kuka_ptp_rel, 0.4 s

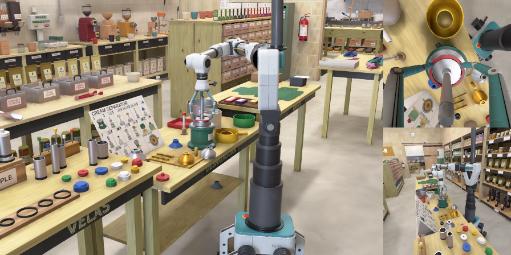R joints 96 69 -103 129 -95 83 141, 348 -237 168, -1 0 -100, -15 99 0, 83, tips 0 -47 199, 42 24 199, -41 24 200. Torso joints 341. Base. Camera 128 1944 773, 12 -95 -29, -99 -13 0

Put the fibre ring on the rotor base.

PTP_REL {A1 -0.65, A2 -0.03, A3 -0.18, A4 -0.22, A5 -0.63, A6 -0.49, A7 -0.08}
GRIP(68.4)
